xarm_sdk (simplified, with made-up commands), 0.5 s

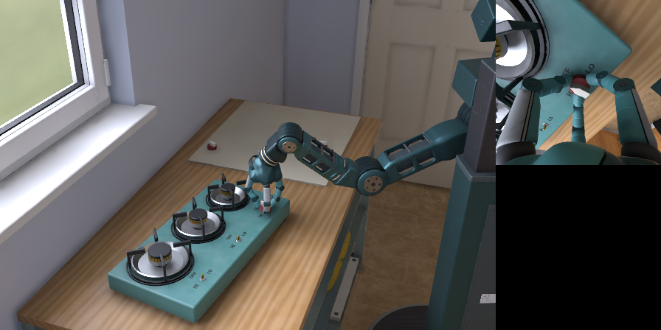R 47 593 76, 0 -1 -100, -45 -89 1, 27, tips 0 -20 151, 19 11 151, -20 11 151. Base. Camera -1351 663 1004, 87 -1 -49, -2 -100 -1
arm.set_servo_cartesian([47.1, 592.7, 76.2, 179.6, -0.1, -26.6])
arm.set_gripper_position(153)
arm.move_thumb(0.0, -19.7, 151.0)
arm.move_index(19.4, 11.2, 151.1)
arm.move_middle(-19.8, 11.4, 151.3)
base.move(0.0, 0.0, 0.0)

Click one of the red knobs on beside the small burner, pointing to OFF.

arm.set_servo_cartesian([47.8, 592.1, 84.2, 179.9, -0.1, -26.6])
arm.set_gripper_position(174)
arm.move_thumb(0.0, -21.9, 150.9)
arm.move_index(21.1, 12.6, 151.0)
arm.move_middle(-21.6, 12.9, 151.2)
